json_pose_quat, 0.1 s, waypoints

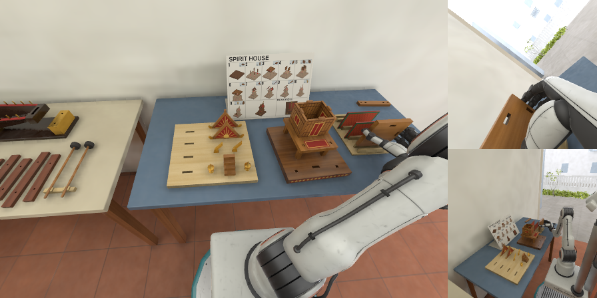R 478 -545 105, 100 -6 1, -6 -100 0, 131, tips 23 -31 167, 32 122 178, 5 122 179, -21 121 173, -41 157 139. Base. Head -4 51. Camera 17 149 615, 63 -4 -78, -7 -100 0
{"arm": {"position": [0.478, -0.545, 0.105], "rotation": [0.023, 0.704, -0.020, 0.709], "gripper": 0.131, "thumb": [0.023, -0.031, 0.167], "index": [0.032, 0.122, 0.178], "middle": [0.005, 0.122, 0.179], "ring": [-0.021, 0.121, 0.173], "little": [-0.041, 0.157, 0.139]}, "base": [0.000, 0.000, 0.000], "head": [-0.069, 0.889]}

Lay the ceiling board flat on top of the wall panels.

{"arm": {"position": [0.477, -0.545, 0.110], "rotation": [0.021, 0.708, -0.019, 0.706], "gripper": 0.117, "thumb": [0.021, -0.027, 0.169], "index": [0.031, 0.116, 0.178], "middle": [0.006, 0.115, 0.179], "ring": [-0.021, 0.115, 0.172], "little": [-0.040, 0.158, 0.139]}, "base": [0.000, -0.001, 0.000], "head": [-0.077, 0.889]}
